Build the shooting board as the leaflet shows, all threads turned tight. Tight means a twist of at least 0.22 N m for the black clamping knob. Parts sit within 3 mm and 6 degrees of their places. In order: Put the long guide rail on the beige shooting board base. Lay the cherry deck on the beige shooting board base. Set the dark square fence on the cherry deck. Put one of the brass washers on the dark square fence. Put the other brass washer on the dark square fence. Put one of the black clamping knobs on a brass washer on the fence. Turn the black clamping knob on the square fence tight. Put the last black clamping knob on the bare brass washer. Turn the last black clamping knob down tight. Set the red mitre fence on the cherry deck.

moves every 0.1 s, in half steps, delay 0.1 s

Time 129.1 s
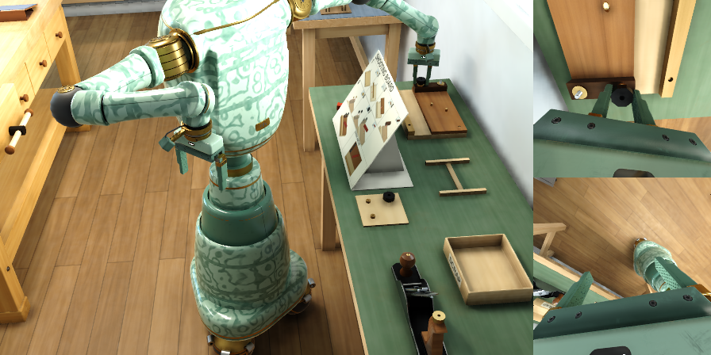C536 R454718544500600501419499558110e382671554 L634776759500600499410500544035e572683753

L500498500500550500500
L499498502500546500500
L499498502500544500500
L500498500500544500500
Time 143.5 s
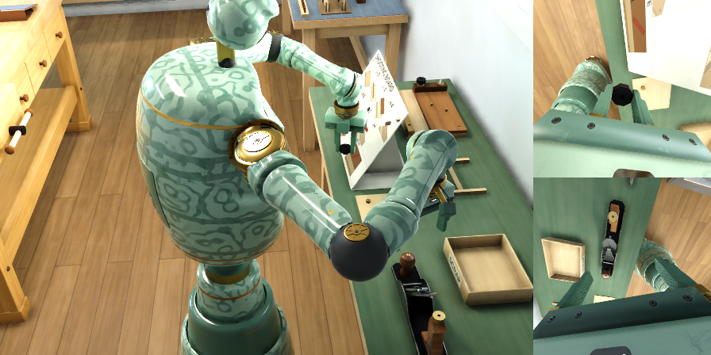C536 R569718487499600500412499453110e529671427 L545753625501600499595498467033e492691676

L439486590
L441486590502498502500
L441486594
L443486594500498500500
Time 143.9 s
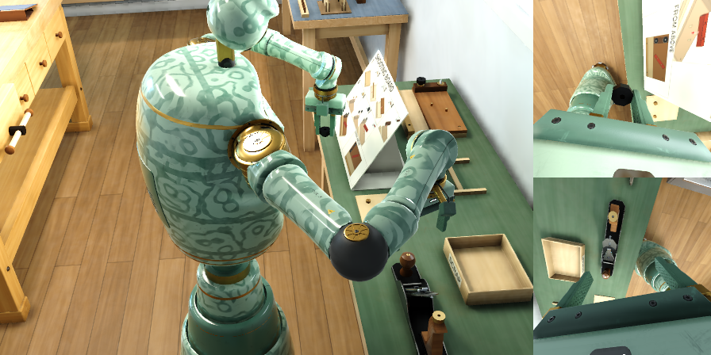C536 R569718487499600500412499453110e529671427 L533750642501600500595499468033e477688684

L443486592500498500500
L445484592
L447484592
L447486592500498502500
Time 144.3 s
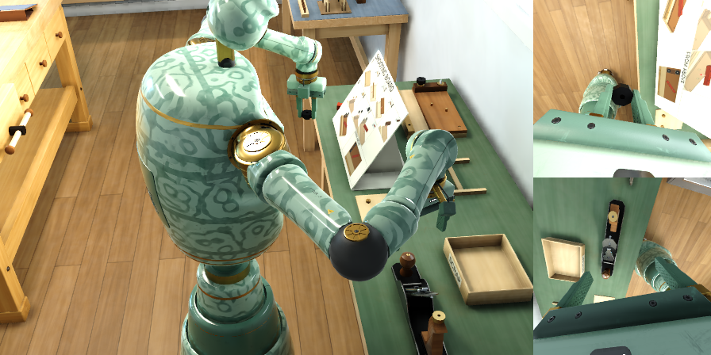C536 R569718487499600500412499453110e529671427 L520747666501600499595499469033e451681688

L447486592
L449486593502498500500
L449484595502498500500
L449484593
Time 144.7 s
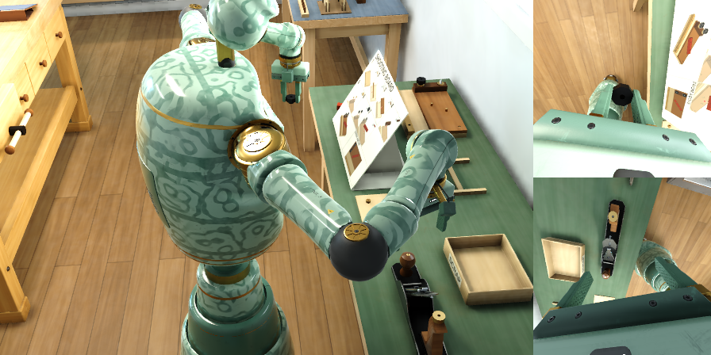C536 R569718487499600500412499453110e529671427 L510744684501600499595499470033e440676688

L449486593500498500500
L451486593
L453486589
L458488580
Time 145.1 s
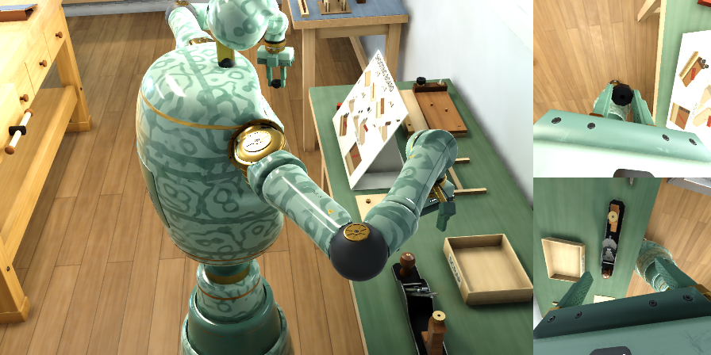C536 R569718487499600500412499453110e529671427 L499741704501600499596499471033e430672685

L469490561
L479492540
L490496519
hold
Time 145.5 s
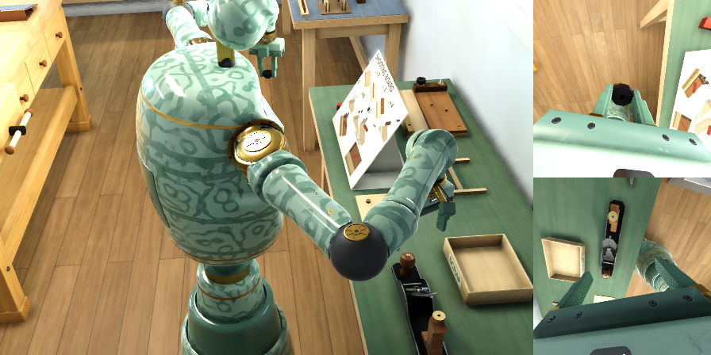C536 R569718487499600500412499453110e529671427 L493739717501600499596499471033e428671685

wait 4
L500500498
hold
hold
hold
B500502498
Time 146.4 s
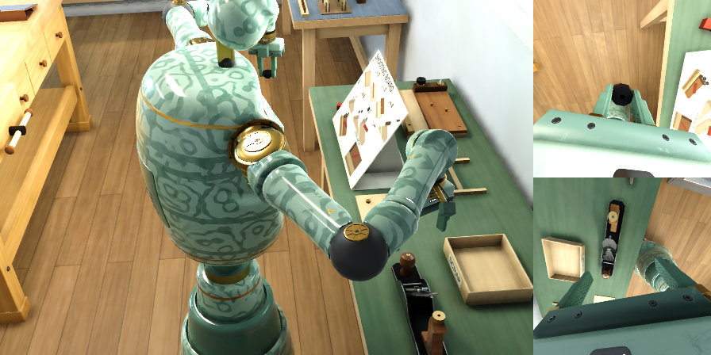C536 R569718487499600500412499453110e529671427 L493740716501600499596499471033e428671685

B501506494
B503512488
B504519481
B506526474
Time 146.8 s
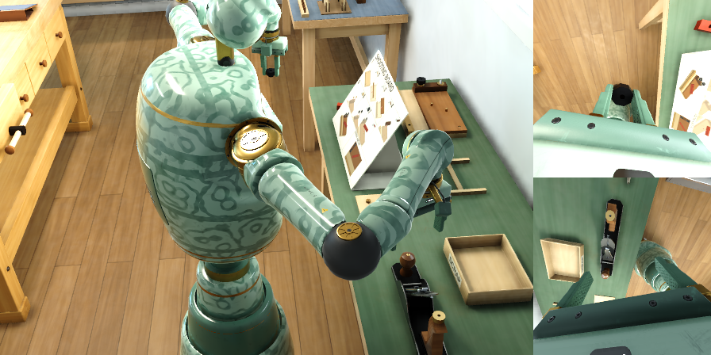C536 R567718487499600500410500456110e526671428 L497739719501600500595499469033e431671688

B507532468
B508537463
B510542458
B511547453
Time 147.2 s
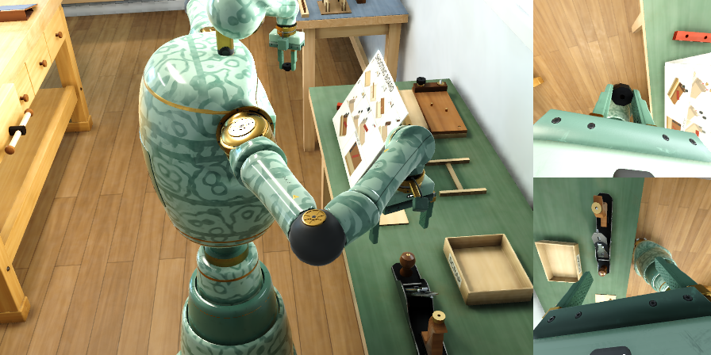C536 R558718493499600500406500467110e509671440 L516739731501600499591499458033e447671710

B512551449
B513553446
B514556443
B514557442
